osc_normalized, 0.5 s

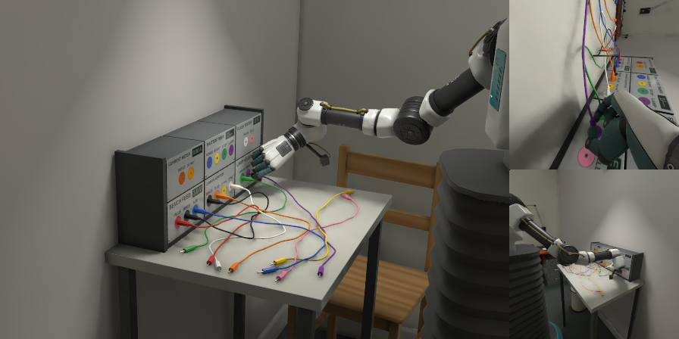R 603 -459 48, 74 -17 -65, 20 98 -4, 1, tips 18 34 106, 19 57 108, 6 45 64, -10 43 57, -22 42 51. Base. Camera 341 1275 621, 14 -94 -30, -99 -16 2

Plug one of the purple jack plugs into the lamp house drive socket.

[0.000, 0.000, 0.000, 0.000, 0.000, 0.000, 1.00, 0.002, 0.042, -0.020, 0.009, -0.038, -0.021, 0.000, 0.000, -0.007, 0.000, 0.000, -0.006, 0.000, 0.000, 0.000, 0.000, 0.000, 0.000]
